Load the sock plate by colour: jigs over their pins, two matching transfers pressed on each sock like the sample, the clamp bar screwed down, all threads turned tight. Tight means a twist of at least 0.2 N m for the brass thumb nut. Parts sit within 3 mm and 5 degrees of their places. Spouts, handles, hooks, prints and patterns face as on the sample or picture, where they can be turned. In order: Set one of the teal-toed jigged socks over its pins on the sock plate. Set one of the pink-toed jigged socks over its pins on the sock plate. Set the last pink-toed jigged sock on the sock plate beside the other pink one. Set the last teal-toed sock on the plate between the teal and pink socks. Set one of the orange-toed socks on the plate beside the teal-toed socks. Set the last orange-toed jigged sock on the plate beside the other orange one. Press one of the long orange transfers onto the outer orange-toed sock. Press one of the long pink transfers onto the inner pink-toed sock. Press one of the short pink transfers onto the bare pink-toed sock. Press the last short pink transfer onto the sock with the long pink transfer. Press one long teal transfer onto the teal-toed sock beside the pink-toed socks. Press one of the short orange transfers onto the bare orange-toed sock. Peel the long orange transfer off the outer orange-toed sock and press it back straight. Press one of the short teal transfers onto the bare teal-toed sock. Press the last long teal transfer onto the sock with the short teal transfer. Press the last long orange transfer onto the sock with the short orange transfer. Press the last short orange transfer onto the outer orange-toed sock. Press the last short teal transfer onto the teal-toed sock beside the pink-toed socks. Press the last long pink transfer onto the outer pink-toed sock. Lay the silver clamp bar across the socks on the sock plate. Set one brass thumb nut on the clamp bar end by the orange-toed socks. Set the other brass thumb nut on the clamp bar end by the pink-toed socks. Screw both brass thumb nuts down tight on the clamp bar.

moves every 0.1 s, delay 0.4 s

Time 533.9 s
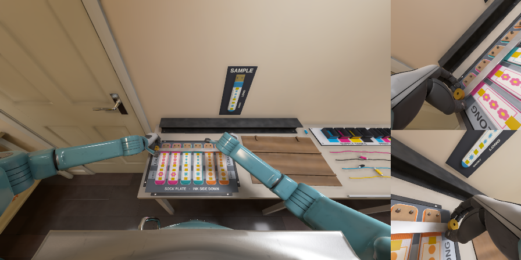C550 R544648343503600505550494586031t515524625i524570625m507570625e581602266 L448647343500600504500504400030t515476624i524430625m507431625e391574277 E500550

R501499501500454501500i500495500m500494500 L502501500500454501500i500504500m500504500
R502499503500460501500t500502499i501500500m499499499 L502500500500460501500t500502500i500504500m500504500
R502498503500475501500t500507498i500499500m499497499 L501500499499475500500i500504500m500504500
R501498503500494501500t500513496i499497499m499495498 L501500500499494500500t501498500i500499500m500501500
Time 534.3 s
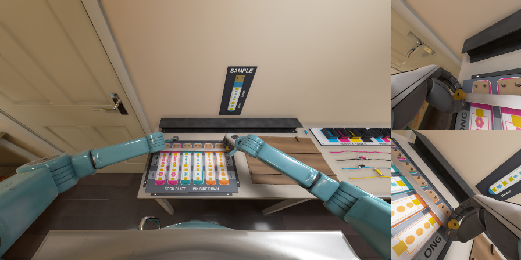C550 R543648342500600505472495596025t515527625i524568625m507567625e602591266 L448647343497600504572505430028t515475624i524432625m507432625e409585282 E500550

R499499502500512501500t499515495i499495498m500494498 L501500500500513500500t501492499i499501500m500502499
R499499502500527500500e494521484 L501500500500528500500t501487498i499503499m499504498e473495495
R499499502500537500500t499514496m500494498 L500501500500537500500t501488497i499505498m499505497
R499498502501547500500 L499500501500546500500t500488497i499507498m500507497
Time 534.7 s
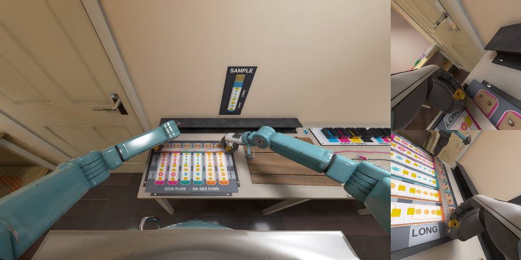C550 R543648342497600503425495566020t517529625i524564625m506565625e608579273 L448647343495600501598505480024t515475624i524437625m507436625e424587286 E500550

R500498503501554500500 L499500500500552500500m500507498e451483486
R501498503501557500500m500493497 L499500500500555499500
R501498503501557500500 L499500500500556499500i500505499
R501498502501557499500e442521508 L500500500500556500500e461471488
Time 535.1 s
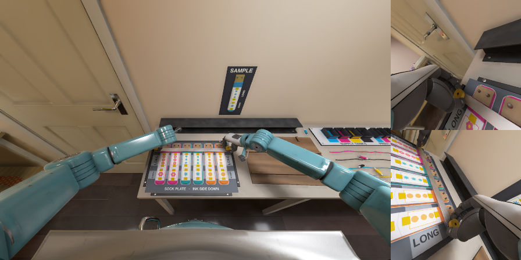C550 R543648342498600504450496587018t515531624i524563624m506565625e606586268 L448648343495600502586505448020t516471624i523436625m506436625e415586285 E500550

R501499501500556499500t500510497i500499500m500495498e443510516 L500500500500555500500
R501498501500552499500 L500501500499552499500
R501498500500548499500e451495520 L500501499499549499500t499490497m500506498
R501499500500537499500t500505499m500498499 L500500500500538499500t500495499i500502499m500503499
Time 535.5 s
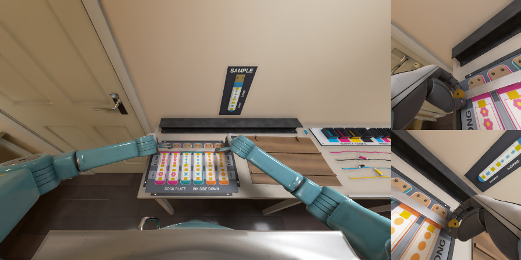C550 R543648343500600504526496596018t515531624i524563624m507565625e588600264 L448648343498600505525505403019t516471624i523437625m506437625e396578278 E500550

R501499500500524499500t500499500i500500499m499500500 L501500500500525499500t501501500i500499500m500501500
R501499499500517499500i500501500m500501500 L503500499500517499500t501501500m500499500
R500499499500515500500t500499500i500502500m500502500 L503501500500515499500t500502500i500498500m500498500
R500500500500514500500t500499500i500502500m500503500 L500500502501514500500t500502500i500497500m500497500e532459535
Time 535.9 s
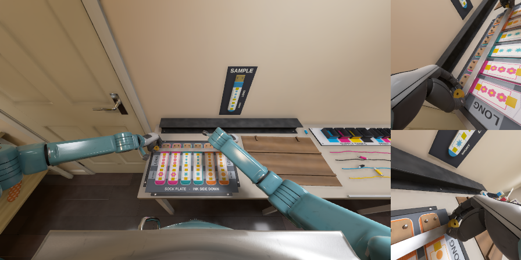C550 R543648343504600503586496552019t515531624i524563625m507565625e566602271 L448648343501600504451504413019t515470624i524437625m506437625e387565279 E500550

Rt500497500i500504500m500504500 L497499503t500503500i500496500m500496500
R500500500500499500500 L498499500499499500500t499502500
R499500500500491500500i500502500m500501500 L501501497498491500500t499501499i500498500
R499500500500486500500t500497500 L501501497499487500500e474536471
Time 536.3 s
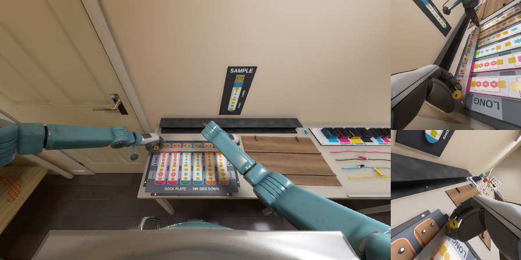C550 R544648343505600501597495523022t515528625i524565625m507567625e557600275 L449648342504600503427505432022t516473624i524436625m506435626e392552289 E500550

R500500499500485500500t500498500i500500501 L497500499500485501500t499499500i500499500m500499500
R500500499500485500500i500501501 L498499502501484500500i500499500
R500501499500485500500 L499500501500484500500
R500501500500484500500 L499500501500485500500i500499500
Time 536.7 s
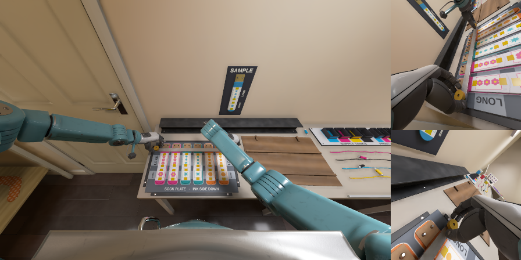C550 R543648343505600501597495524029t515526625i524568625m507570625e558600275 L449648342504600503428505431030t516477624i524432625m506431626e391553287 E500550

R501500501500476500500 L500500500500477500500e500521489
R501500500500460500500e545501487 L501501499500461500500
R501500500500449500500 L501500500501449500500
R501500499499445500500 L501499501501444501500
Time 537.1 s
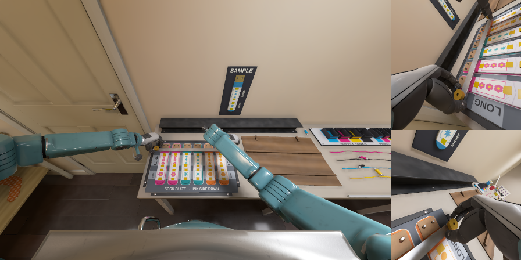C550 R543648343505600503589494545030t515524625i524569625m507570625e564602271 L448648343503600504445504416030t515476624i524431625m506431626e387563279 E500550

R500500500499444501500e559481491 L501500501501444501500
R500500500500444501500 L501500500500444501500
R501500500500446501500t500506500i500495500m500495500 L502500500500445500500t500495500i500504500m500506499
R501500500499447501500 L503501499500448500500e550517516
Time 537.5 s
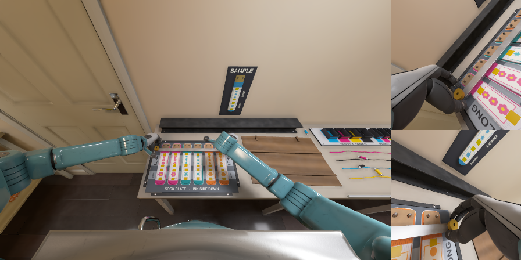C550 R544648343504600505557494582030t515524625i524569625m507570625e579602267 L448648343501600504491504401030t515476624i524431625m506431626e390573276 E500550

R501499501499451501500t500506500i500494500m500495500 L502501499499452501500t500501500i500504500m500505500
R501499502500458502500t500501500i500499500m500499500 L501500501499457501500t500502500i500504500m500504500
R501499503500468502500t500505498i499498499m499497498 L501500500500467501500i500504500m500499500
R502498503500486501500t500510497i499497499m499496498 L501500499500486501500t500496499i499500500m500501499
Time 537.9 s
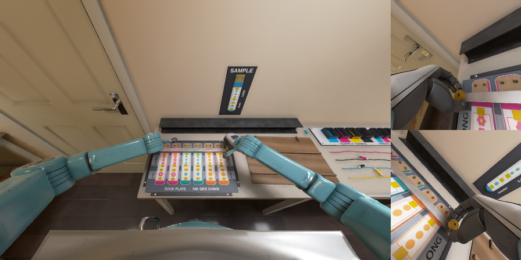C550 R543648342500600505471495596026t515526625i524567626m507568626e604589267 L448647343497600504573505432027t515475624i524432625m506433625e412587282 E500550

R501498502500505500500t500514496i499495499m499494498 L501500500500506500500t501491498i499501499m500503498
R499499501500522500500i499495499m500496499e497516487 L500500500500523500500t501487497i499504498m500506498
R499499502500533500500t499512497m500495499 L500500500500533500500t501490498m500505499
R499499502500542500500t499509498i500497499m500496499 L500500500500543500500e458489491
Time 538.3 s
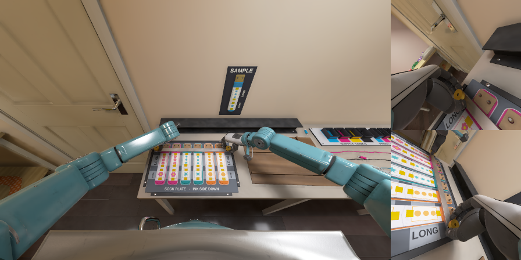C550 R543648342497600503427495569021t516528625i524564625m507565625e608580273 L448648343495600501597505477024t515475624i524436625m506437625e424589285 E500550

R500499502501550500500t500508498 L500500500500550500500t500491498
R500499502501556500500t501510497 L500500500500554499500t500490497i499505499m500505498
R501499502501557499500t501511497i499497499m500495498 L500500500500556499500e453475485
R501499502501556499500t501513497i499496499m500494498 L500500500500556500500t500489497m500506498
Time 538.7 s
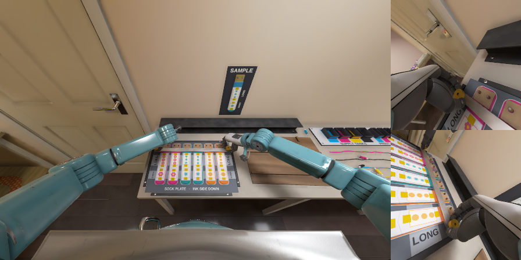C550 R543648342497600504446496584018t515530624i523562625m506565625e606584269 L448648343495600502589505454019t516471624i524436625m506437625e418588284 E500550

R501499501501556499500t501512497 L500500500499555500500
R501499500500553499500t501509497i499498499m500496498e445506518 L500500500499552499500e476470498
R501499500500548499500 L500501500499548499500
R501499500500540499500t500508498i499497499 L500500500500540499500
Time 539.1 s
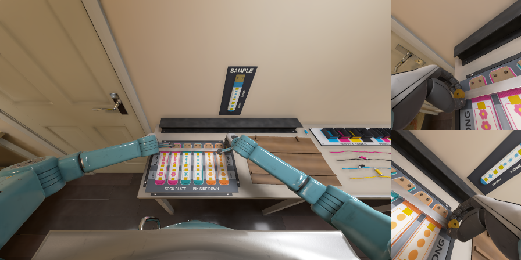C550 R543648343501600505528495596018t515530624i524562625m506565625e585601265 L448648343498600505522505403019t516471624i524436625m506438625e394577277 E500550

R500499499500523499500m500496499 L500499500501523499500e498486507
Rt500509498 Le499505496
Rt500511497i499495499m500494498 Le499515490
Rt500512497 L501500500e500518488
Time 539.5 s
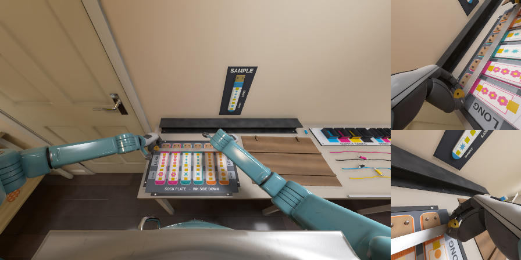C550 R543648343504600503585495552019t515530624i524563625m507565625e564602271 L448648343501600504452504412019t516471624i524436625m506438625e387564278 E500550

Ri499494498 Le501519488
Le502518488
Le503519488
Le504519487
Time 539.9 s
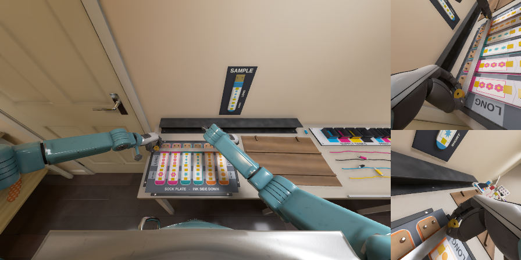C550 R543648343505600502592495540018t515530624i524563625m507565625e561602272 L448648343503600504441505419019t516471624i524436625m506438625e387568275 E500550

Le505520487
R501499499500504500500t500507498i499497499m499496499 L501500500500506500500t499493499i500503500m500503499e505514492
R501499500500517500500t500501500i500499500m500499500 L501500499500518500500t500499500i500501500m500501500
R501499500499525500500t500499500i500501500m500501500 L500500500500526500500t500501500i500499500m500499500
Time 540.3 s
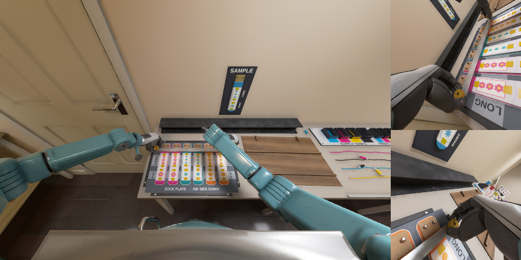C550 R543648343505600502592494540018t515531624i524563625m507565625e561601272 L448648343503600504441505419019t516471624i524436625m506438625e388576270 E500550

R500500499499518500500t500499500i500502500m500502500 L500500500500519500500t501501500i500498500m500499500
Rt500499500i500503500m500503500 Lt500502500i500497500m500498500
Rt500498500i500503500m500503500 Lt500502500i500497500m500497500
Rt500495500i500505500m500503500 Lt500503500m500497500
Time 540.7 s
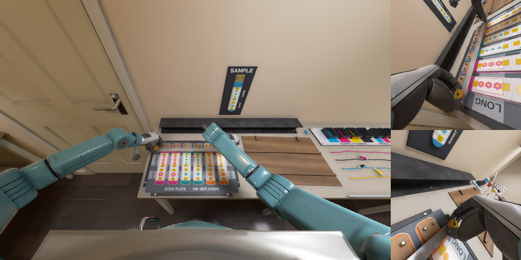C550 R543648343505600502597495525020t515529625i524563625m507565626e555599275 L448648343503600504429505430020t515472624i524436625m506438625e389577271 E500550

R500500501 Lt500501500m500497500
Ri500502500 Lm500497500
Rt500499500 L500500500500499500500i500499500m500497500
R500500500501496500500 L499500500500496500500t500501500
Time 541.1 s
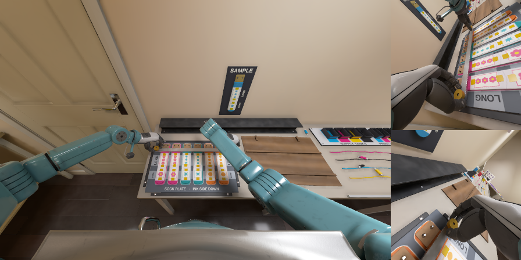C550 R543648343505600500599495514025t515527625i524567625m507569626e553598276 L448648343504600503421505439026t516474624i524433625m506435625e389577272 E500550

R500500500501490500500e513504496 L499500500500490500500i500499500
R500500500500479500500 L500500500500479500500t499501500i500499500e500514485
R500500499499469500500 L501500499500469500500e507528476
R500500499500461500500 L501501499500461500500
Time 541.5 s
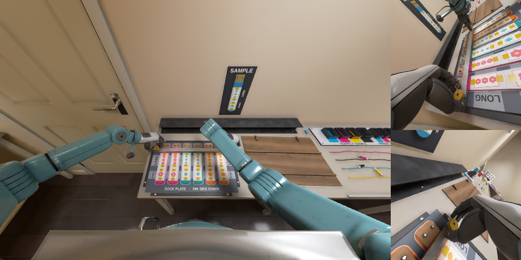C550 R543648343505600500599495515031t515524625i524570625m507570626e554599276 L448648343504600503422505438029t516475624i524432625m506431625e389577272 E500550

R501500499500454501500 L500500500500454500500
R501501500500449501500 L500499502501448500500
R501500500500446500500e560490487 L500499502501444501500m501500500
R500500500500445500500 L500500501501443501500
